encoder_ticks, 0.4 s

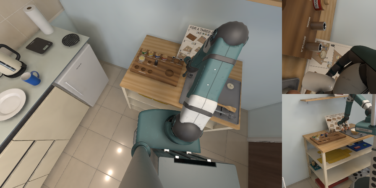R joints 17 50 113 -38 -59, 630 -192 989, 32 -63 -71, 89 45 0, 17, tips 15 24 124, 16 66 125, 7 45 63. Torso joints 800. Base. Camera -2 178 1727, 39 4 -92, 10 -100 0
2237,2613,3331,1614,1376,17,15,24,124,16,66,125,7,45,63,800,0,0,2048

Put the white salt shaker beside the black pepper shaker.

2128,2606,3343,1610,1380,2,16,37,122,17,54,122,7,45,63,800,0,0,2048
